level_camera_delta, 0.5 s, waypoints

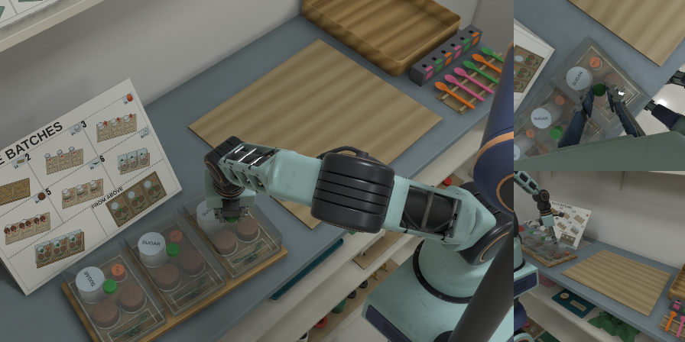R -54 1144 783, -2 97 26, 100 0 7, 27. Base. Camera 1251, 0 79 62, 100 0 0

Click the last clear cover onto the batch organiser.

R501512499500500500491
